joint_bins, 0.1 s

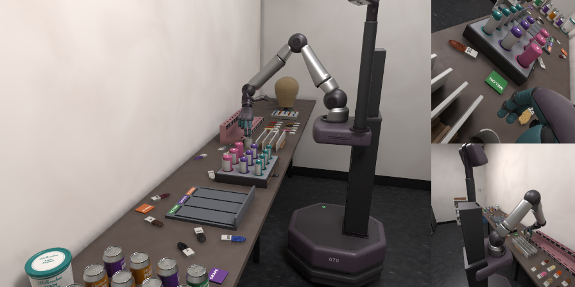R joints 16 38 20 99 31 54 -116, 486 107 79, -1 0 -100, -11 99 0, 60, tips 15 9 124, 24 84 126, 6 84 125, -10 40 66, -21 39 59. Torso joints 562. Base. Camera 42 1848 642, 32 -89 -33, -94 -33 -3

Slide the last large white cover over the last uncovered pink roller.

128 128 128 128 128 128 128 160 128 128 128 128 128 128 128 128 128 128 128 128 128 128 128 128 128 128 128
